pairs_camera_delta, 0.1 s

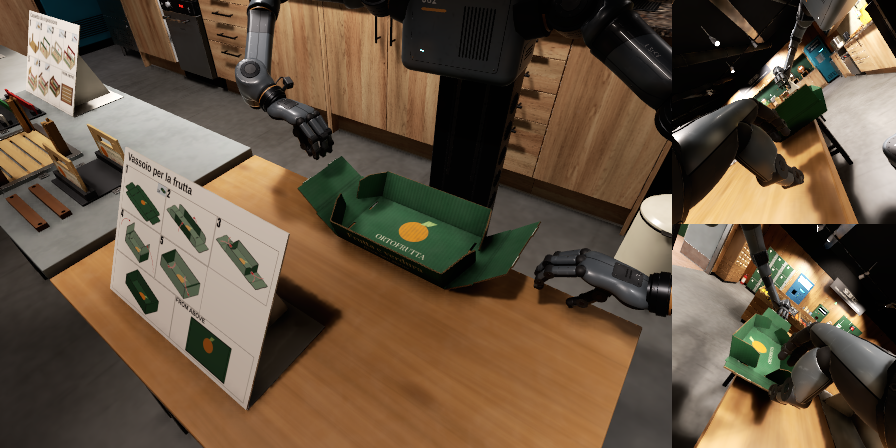R -43 -173 963, 37 85 38, 65 6 -76, 41, tips 17 18 123, 26 75 124, 6 76 124, -15 76 121. L 391 107 736, -42 42 81, 70 71 0, 54, tips 17 -5 124, 26 -76 125, 6 -76 124, -15 -76 121. Base. Camera 642, -7 -75 -66

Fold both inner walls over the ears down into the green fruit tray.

R: position x=-33 y=+1 z=+35 rotation rx=-3.8 ry=+3.8 rz=-2.8 grip=+1 thumb thumb_x=+0 thumb_y=-1 thumb_z=+0 index index_x=+0 index_y=+0 index_z=+0 middle middle_x=+0 middle_y=+0 middle_z=+0 ring ring_x=+0 ring_y=+1 ring_z=+0 | L: position x=+0 y=+0 z=+0 grip=-9 thumb thumb_x=+0 thumb_y=-9 thumb_z=+0 index index_x=+0 index_y=+0 index_z=+0 middle middle_x=+0 middle_y=+0 middle_z=+0 ring ring_x=+0 ring_y=+0 ring_z=+0 | base forward=+0 left=+0 turn_left=+0.0
